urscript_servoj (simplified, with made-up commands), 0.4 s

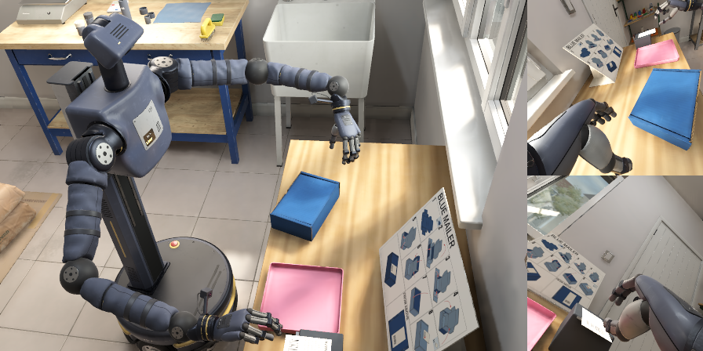R joints 17 56 -21 73 26 20 32, 664 -481 910, 86 12 -50, 49 7 87, 30, tips 15 24 124, 24 69 125, 6 70 125, -10 40 66, -22 39 60. L joints 78 34 -73 51 106 -67 -35, 682 219 919, -15 -14 -98, -67 75 0, 78, tips 15 -1 124, 21 -93 126, 4 -93 125, -13 -93 122, -27 -92 108. Torso joints 656. Base. Camera 927 -1061 1961, -29 70 -65, 95 31 -9
right: servoj([0.2999, 0.9755, -0.3723, 1.2725, 0.4604, 0.3494, 0.5613])
right: rq_move(176)
right: set_thumb([0.015, 0.024, 0.124])
right: set_index([0.024, 0.069, 0.125])
right: set_middle([0.006, 0.070, 0.125])
right: set_ring([-0.010, 0.040, 0.066])
right: set_little([-0.022, 0.039, 0.060])
left: servoj([1.3589, 0.5984, -1.2685, 0.8900, 1.8550, -1.1689, -0.6130])
left: rq_move(49)
left: set_thumb([0.015, -0.001, 0.124])
left: set_index([0.021, -0.093, 0.126])
left: set_middle([0.004, -0.093, 0.125])
left: set_ring([-0.013, -0.093, 0.122])
left: set_little([-0.027, -0.092, 0.108])
set_torso([0.656])
set_base([0.000, 0.000, 0.0000])

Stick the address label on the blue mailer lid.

right: servoj([0.3174, 0.9286, -0.4115, 1.1704, 0.4336, 0.4327, 0.5599])
right: set_thumb([0.015, 0.025, 0.125])
right: set_little([-0.021, 0.038, 0.059])
left: rq_move(48)
left: set_thumb([0.015, 0.000, 0.124])
left: set_index([0.021, -0.093, 0.125])
left: set_ring([-0.013, -0.094, 0.122])
left: set_little([-0.028, -0.094, 0.108])
set_base([0.000, 0.000, -0.0002])
